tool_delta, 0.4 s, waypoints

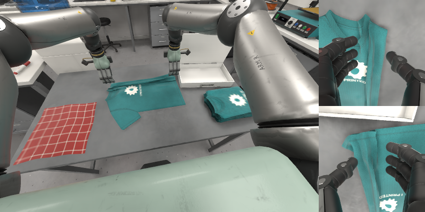R 83 443 594, 1 100 1, 17 1 -98, 47, tips 0 -33 145, 23 32 147, 0 31 146, -23 32 147. L -308 443 522, 0 100 0, -17 0 99, 48, tips 0 34 145, 23 -32 147, 0 -32 147, -23 -32 147. Base. Head -10 55. Camera 1317, 0 82 57, 100 0 0

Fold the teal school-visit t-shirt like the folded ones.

R500511486499498500501t500500500i500500500m500501500r500501500 L501490485500500500501t500501500i500499500m500500500r500500499 B500500500
